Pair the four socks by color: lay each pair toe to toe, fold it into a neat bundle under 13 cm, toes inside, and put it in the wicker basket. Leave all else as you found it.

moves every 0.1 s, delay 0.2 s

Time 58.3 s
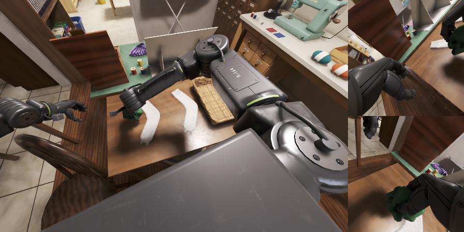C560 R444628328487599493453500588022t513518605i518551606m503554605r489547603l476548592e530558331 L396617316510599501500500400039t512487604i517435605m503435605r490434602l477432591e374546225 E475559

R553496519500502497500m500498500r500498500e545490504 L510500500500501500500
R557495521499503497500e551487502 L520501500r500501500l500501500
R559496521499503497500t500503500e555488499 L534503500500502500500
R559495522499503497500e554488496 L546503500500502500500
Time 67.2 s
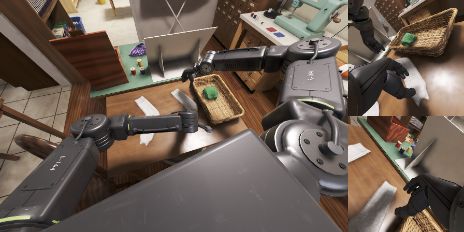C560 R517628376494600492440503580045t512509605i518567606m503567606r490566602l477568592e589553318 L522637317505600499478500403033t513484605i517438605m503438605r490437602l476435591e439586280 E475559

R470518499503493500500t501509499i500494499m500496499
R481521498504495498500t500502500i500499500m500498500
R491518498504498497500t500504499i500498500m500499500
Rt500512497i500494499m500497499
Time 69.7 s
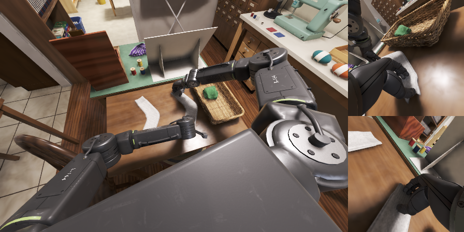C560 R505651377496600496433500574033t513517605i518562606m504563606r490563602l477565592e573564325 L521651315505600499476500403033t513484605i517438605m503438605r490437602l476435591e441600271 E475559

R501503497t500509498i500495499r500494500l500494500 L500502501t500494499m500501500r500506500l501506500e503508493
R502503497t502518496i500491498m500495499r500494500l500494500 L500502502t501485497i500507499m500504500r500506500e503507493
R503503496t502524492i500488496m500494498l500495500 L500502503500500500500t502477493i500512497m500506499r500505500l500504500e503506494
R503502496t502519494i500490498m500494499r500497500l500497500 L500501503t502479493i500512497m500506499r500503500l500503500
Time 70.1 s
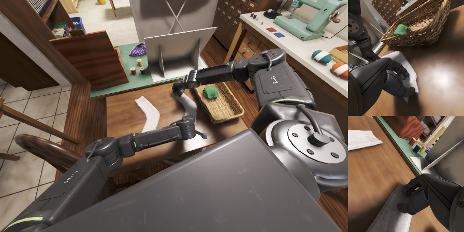C560 R505652377496600497433500574025t513521604i518558605m504560605r490558602l477560592e572565326 L522652316505600499476500403026t513480604i517441605m503440604r490441602l477440591e442604269 E475559

R503501495i500493499m500495500r500497500l500497500 L500501502i500510497m500505499r500504500l500504500
R503501495i500495499m500496500r500496500l500496500 L501500502t501493497i500507498m500504499r500504500l500504500
R503501495t501507498i499493498m500496500r500496500l500495500 L501500502t501493497i500508498m500503500l500504500
R503501495i499492498m500496500r500496500 L501500503t501492497m500503500r500503500l500503500
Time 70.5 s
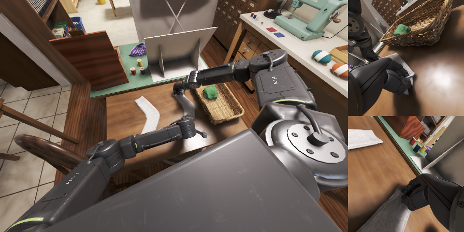C560 R506652376496600497433500574000t514539599i518550604m504553603r490554602l477556592e573566325 L522652317505600499476500403001t514462600i518449603m504447603r490447602l477445591e443605267 E475559

R503501495t501508497l500497500 L500500503i499509498m500503500l500503500
R503501495t501509496i500490497m500497499r500497500l500497500 L500500503t501490496m500503500r500502500
Rm500497500 L501500503i499510497m500503500r500502500l500502500
R502501496t501510496i500490497m500496500r500498500l500498500 Lt501489496m500503500r500502500l500502500
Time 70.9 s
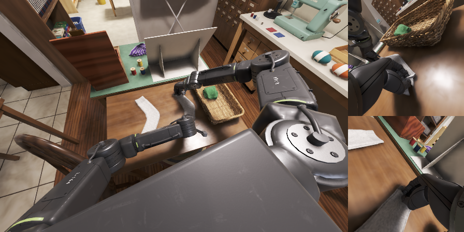C560 R507652375496600497433500574000t514539600i517550604m504550603r490549602l477551592e575566325 L522652319505600499476500403000t514462600i518450604m503450603r490450602l477449591e443605268 E475559

Ri499489497 Lt501488495i500510497m500503499r500502500l500502500
Rt501511495m500496499r500498500l500498500 L500501500i500511497m500504499r500502500l500502500
Ri499488496 Lt501487494i500511496r500502500l500502500
R501502498t501512494m500496498r500498500l500498500 L500501500t501486494i499511496
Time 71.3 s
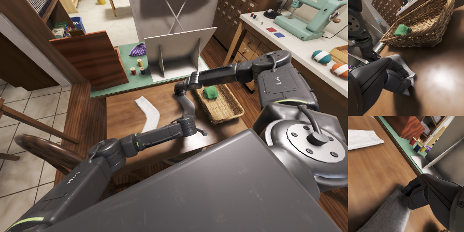C560 R507652375496600497433500574000t514539601i517550605m503548604r490547602l477548592e576566324 L522652319505600499476501403000t514463601i518450605m503451604r490453602l477451591e444605268 E475559

L500501500i499511496m500504499r500502500
R502502497i500488495 Ll500501500
Rm500496499 Li500512496
R501502498 Lt502485493m501504498
Ll500501500
L500501500i499512495m501505498r500501500
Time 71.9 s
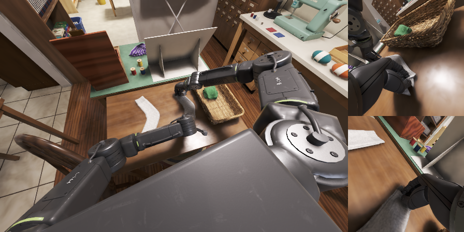C560 R507652374496600497433499574000t514539601i518549605m503547604r490545602l476546592e576566324 L522652320505600499476501403000t514463602i518451605m503452604r490455602l476453591e444604268 E475559

hold
R500501498 L500500500
R500494498 L499494499500500499500
R500485499499500501500 L499484498499500498500
R500471500498500503500r500499500 L499470497499500496500
R499458500497500504500i498488496 L499458497499500495500i499513495e490488509
R499452499496500504500l500499500 L498452497499500495500t501484493e486478516
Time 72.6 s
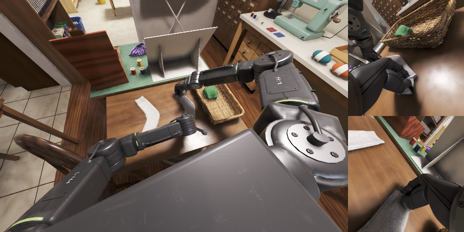C560 R508651374496600496433500574000t514539601i519549605m503547604r490545602l477546592e577565324 L522650320506600499476500403000t514463602i518451605m504452604r490456602l476454591e443604268 E475559

R499452500496500504500t502513494 L498452497499500495500e485469522
R499460500496500503500m501496499 L499460497499500496500l501501500e486467522
R499470500t502514494i500487495 L499471497499500497500e489470518
R499482499r500499500l500499500 L499483498e495480512
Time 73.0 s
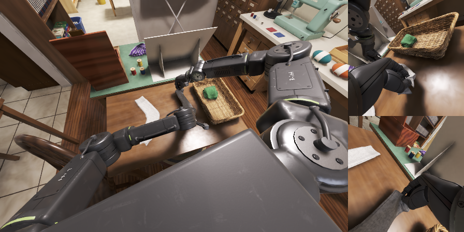C560 R507636374491599492433500574000t513539601i517548605m503546604r490544602l476546592e581557323 L522636319512599498476501403000t514463602i518450605m504452604r490456602l476454591e439598272 E475559

R499491498500500501500m500496498 Li499514495m500506498r500501500
R499497498t502515493 Lt501484492
Rm500495498r500499500 L500499499
Rl501499500 Ll500501500
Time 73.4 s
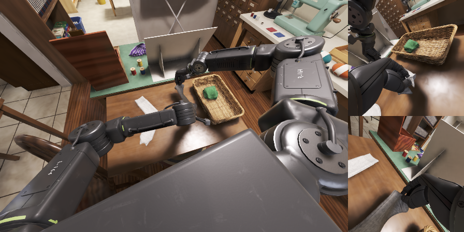C560 R507628375489599490433500574000t514539602i519548605m504546605r490543602l476545592e583554322 L522628318514599497476500403000t514462602i518450606m504452605r490457602l477455591e436590277 E475559

Ri498486495 Lt501483492i499514494
Lm500506497
R499499498
R498499498t501516492i497486494r500499500l500499500
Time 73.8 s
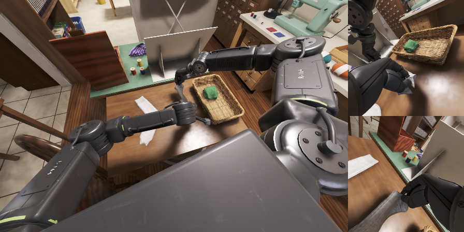C560 R507628375488599490433499574000t514540602i519549606m503546605r490542602l477544592e583554321 L522628318514599497476500403000t514463602i518450606m504453605r490457602l477456591e436590277 E475559

Rm500495497
R498499498t502516492
hold
Rm501495498
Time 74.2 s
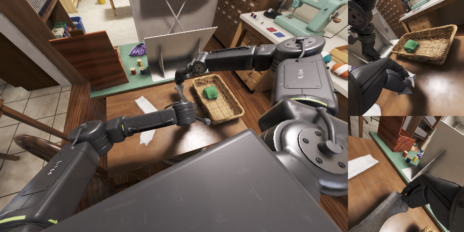C560 R507628374488599490433499574000t513540602i518548606m503546605r490542602l477543592e583554322 L522628318514599497476500403000t514462602i517450606m503453605r490457602l477456591e436590277 E475559

hold
hold
hold
R492500496 L492500496
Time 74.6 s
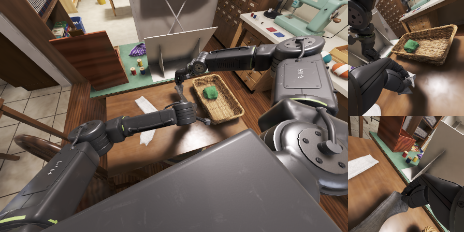C560 R507628374488599490433499574000t513540602i517548606m503546605r490541602l477543592e583554322 L522628318514599497476500403000t514462602i517450606m503453605r490457602l477456591e436590277 E475559

R482500493 L482500494
R468501489501500499500e479499511 L467501490500501501500e467493495
R456501485e471500514 L455502487e456486494
R448502483501500498500 L447503484501501502500e449486489
R443502481501500498500 L443503482e447489482
